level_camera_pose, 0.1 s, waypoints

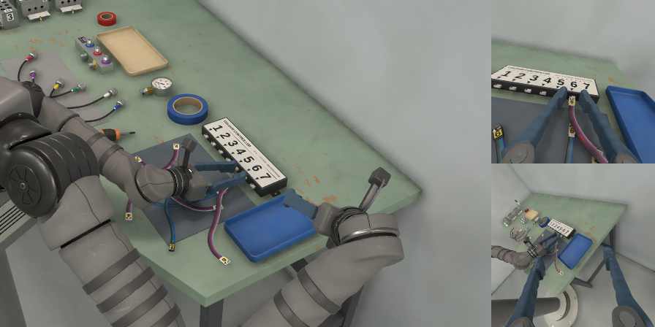R 206 803 779, -9 59 80, 95 28 -10, 124. L 53 1020 1103, 79 28 55, 57 0 -82, 26. Camera 1064, 5 67 74, 100 -8 0
R551701445491559580595528490124 L513755526579528555557500418026

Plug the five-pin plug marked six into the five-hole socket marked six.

L506743522579528555557500418052
